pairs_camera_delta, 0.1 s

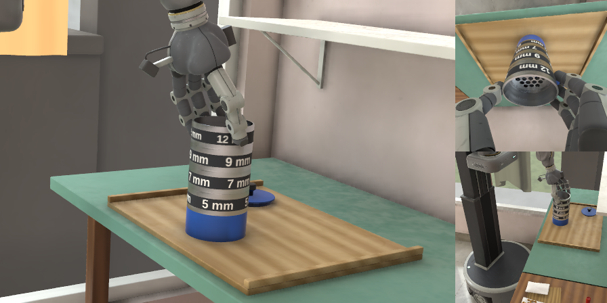R -11 -45 1263, 27 89 38, -45 -23 86, 98, tips 0 -63 176, 30 52 178, 0 58 178, -30 52 178. Camera 427, 7 -97 -22

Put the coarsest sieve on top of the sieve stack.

position x=+0 y=+0 z=+0 grip=+2 thumb thumb_x=+0 thumb_y=-1 thumb_z=+0 index index_x=+0 index_y=+2 index_z=+0 middle middle_x=+0 middle_y=+2 middle_z=+0 ring ring_x=+0 ring_y=+2 ring_z=+0
